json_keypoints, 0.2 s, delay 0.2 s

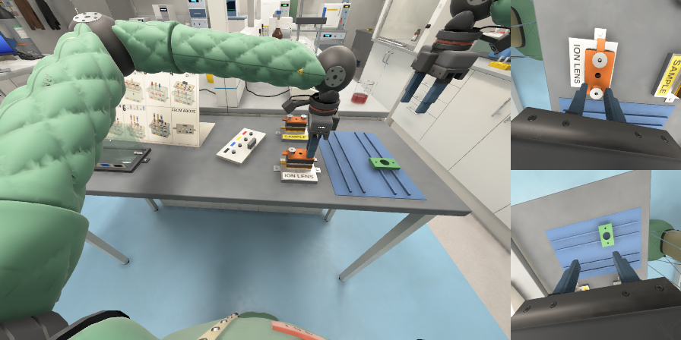R 630 -394 201, 0 0 -100, -100 0 0, 60. L 560 -132 82, 0 0 -100, 99 -14 0, 31. Base. Camera 143 1 390, 72 5 -69, 7 -100 0
{"right": {"points": [629.8, -393.4, 320.8, 669.6, -393.5, 200.8, 589.9, -393.8, 200.8]}, "left": {"points": [559.6, -132.5, 202.4, 585.1, -135.9, 82.5, 535.0, -128.9, 82.3]}, "base": [0.0, 0.0, 0.000]}

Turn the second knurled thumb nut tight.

{"right": {"points": [629.7, -393.5, 320.6, 669.5, -393.6, 200.6, 589.8, -394.0, 200.6]}, "left": {"points": [559.8, -132.7, 202.4, 577.9, -114.5, 82.5, 542.4, -150.5, 82.4]}}
